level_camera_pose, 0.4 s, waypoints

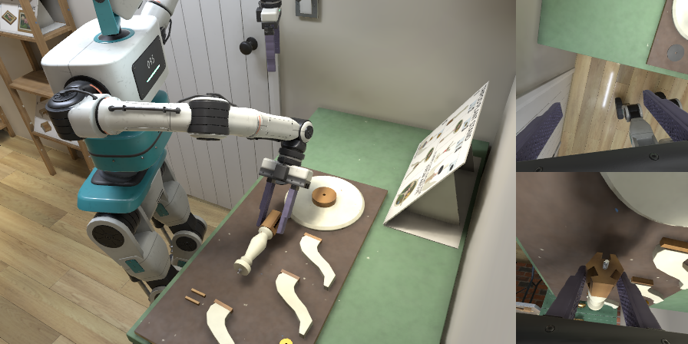R -26 786 762, -34 72 -60, 87 0 -48, 48. L 10 554 1279, 0 100 0, -14 0 -99, 128. Base. Camera 1652, -5 62 78, 100 8 0
R494696441466572440587500452048 L503638570500600500486500401128 B500500500

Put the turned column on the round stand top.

R509679451480593468594509466038
